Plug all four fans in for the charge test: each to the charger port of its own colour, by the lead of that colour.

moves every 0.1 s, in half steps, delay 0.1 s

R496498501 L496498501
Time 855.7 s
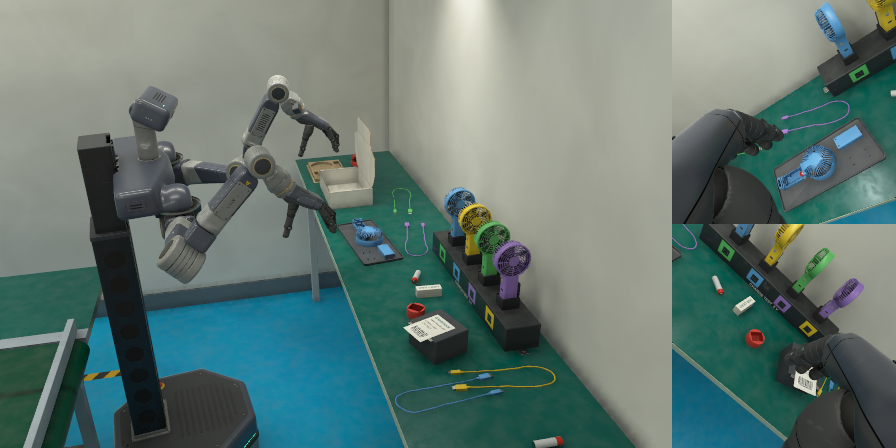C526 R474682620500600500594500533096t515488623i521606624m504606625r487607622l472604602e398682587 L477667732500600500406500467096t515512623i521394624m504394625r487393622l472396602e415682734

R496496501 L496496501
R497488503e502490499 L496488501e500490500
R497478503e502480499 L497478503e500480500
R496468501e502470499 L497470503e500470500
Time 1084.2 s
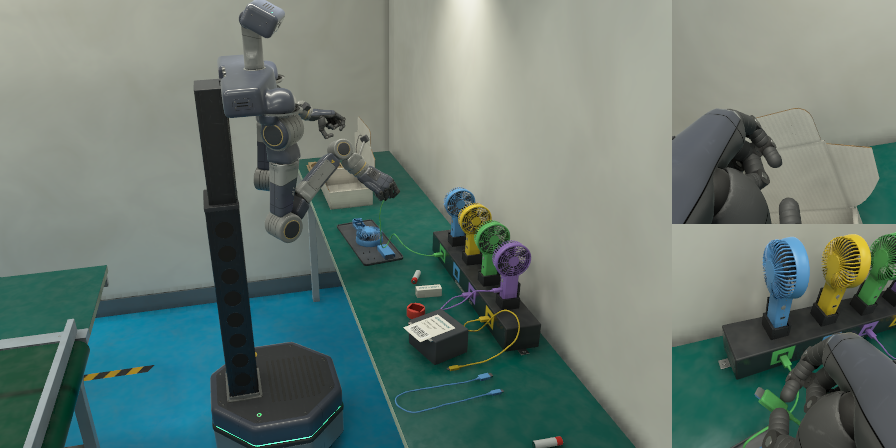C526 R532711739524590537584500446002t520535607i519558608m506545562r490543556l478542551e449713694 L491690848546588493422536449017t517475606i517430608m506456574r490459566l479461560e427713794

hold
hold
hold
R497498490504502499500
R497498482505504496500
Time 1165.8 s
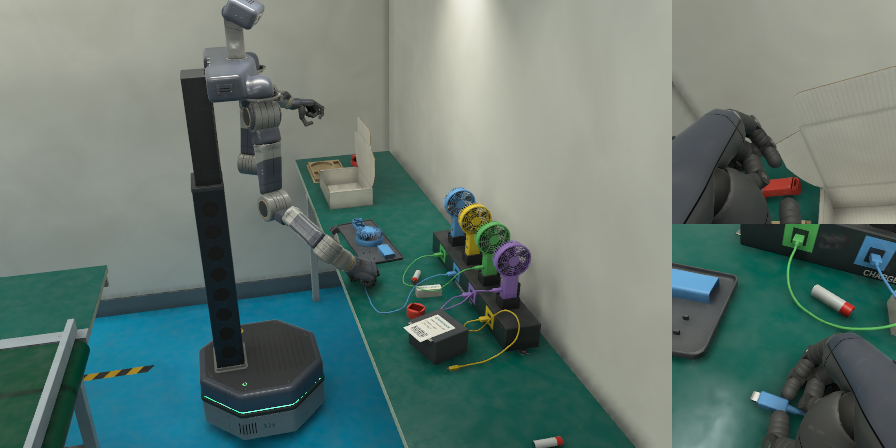C526 R510767698497590543600500509003t520533606i519559607m506543574r490540566l479539560e439712729 L469690892546588493423536448017t517475606i517430608m506456574r490459566l479461560e406712837

Ri500496501
hold
Ri499501501
Rt499505499i500497499m500500499r500500499l500500499
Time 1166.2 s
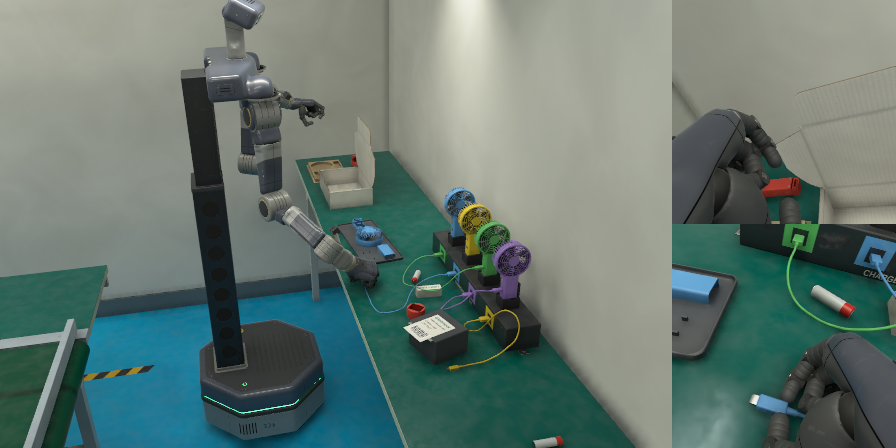C526 R510767698497590543600500509004t519531605i519557607m506543574r490540566l479539560e439712729 L470690892546588493423536448017t517475606i517430608m506456574r490459566l479461560e406712837

Rt499510496i501493496m500500497r500500497l501500497
Rt500513495i502489495
R496510501m500500497r500500497
R496500501t500512494i503488494m500500497r500500497l501500497
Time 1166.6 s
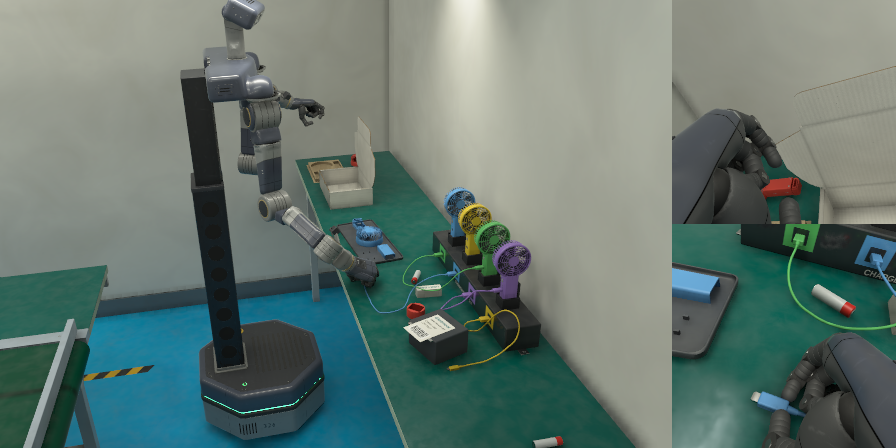C526 R510767698496590543600500509002t519534605i519557606m506543571r490540563l479539557e439712729 L469690892546588493423536448017t517475606i517430608m506456574r490459566l479461560e406712837

R496484501m500500497
R496472501t500513494i503486493m500500497r500500497
R500462500t499509496i502490495m500500497r500500497l500500498
R502452501t499505498i501493497m500500497l500500498
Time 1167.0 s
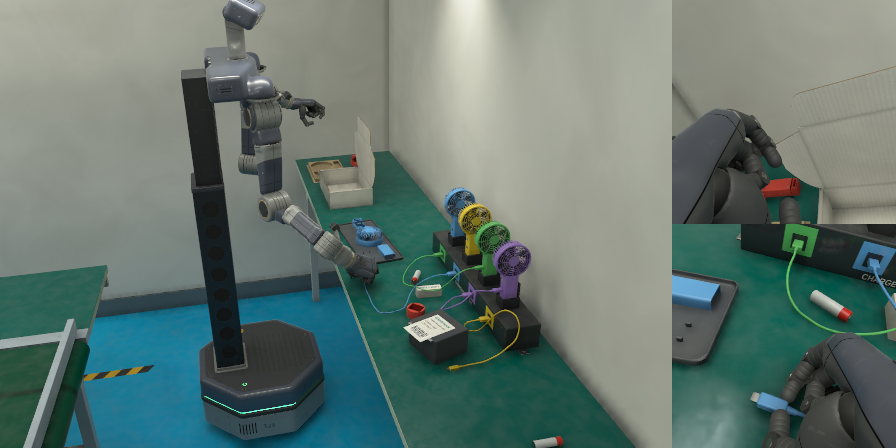C526 R510764698496590543600501509001t519534606i518557608m507544568r491540560l480539554e439712730 L470690891546589494423536448017t517475606i517430608m506456574r490459566l479461560e407713837

R508446500t499505497m500500497r500501497
R510454499m500500497l500501499
R508466500m500501498l500501499
R504482499
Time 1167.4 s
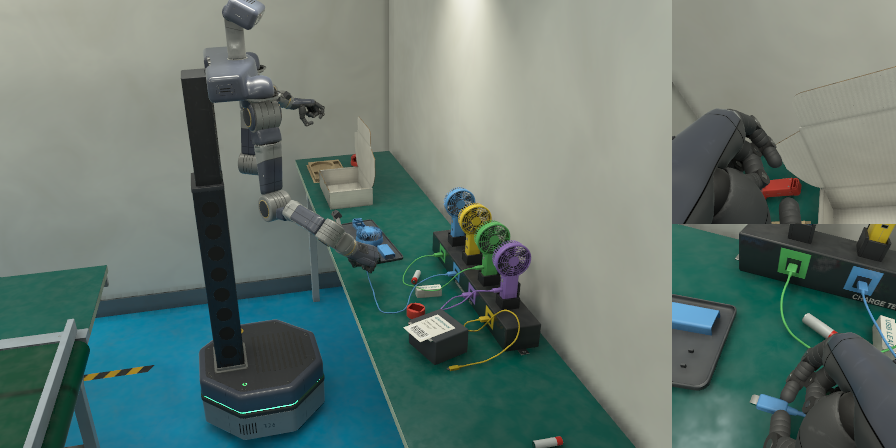C526 R512753698496590543600501509002t519534606i518557608m507544564r491541557l479540552e439712729 L470690891546588494423536448017t517475606i517430608m506456574r490459566l479461560e406713837

R500492500m500501499r499501499l500501499
hold
hold
R502496499502508499500r500502499l500501499
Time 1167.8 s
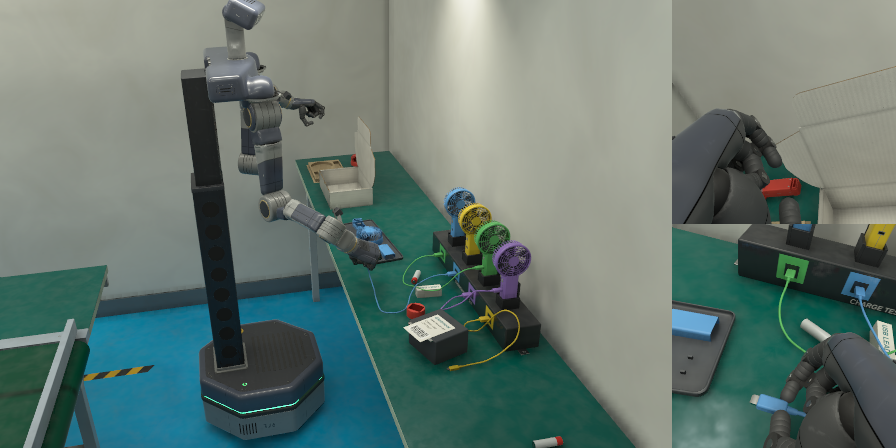C526 R512752698496590543600501509002t519534606i518557608m507545563r490542556l479541551e440712729 L470690891546588494423536448017t517475606i517430608m506456574r490459566l479461560e406712837

R508492498504518499500
R514486498504526499500
R518482497506532498500
R518482499506534498500
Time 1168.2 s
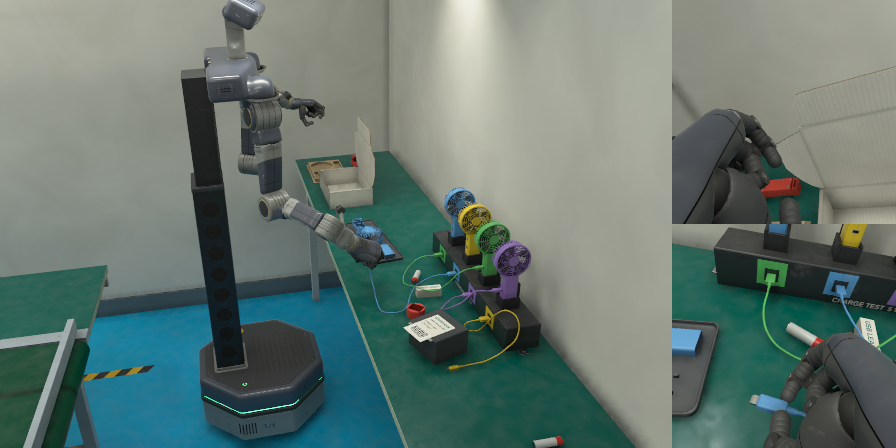C526 R516749698504588547600500491002t519534606i518557608m507545563r490543556l478542550e438712732 L470690891546588494423536448017t517475606i517430608m506456574r490459566l479461560e406712837

R518480499506534498500
R519482501506534498500
R520482503505534496500
R520482503505536496500
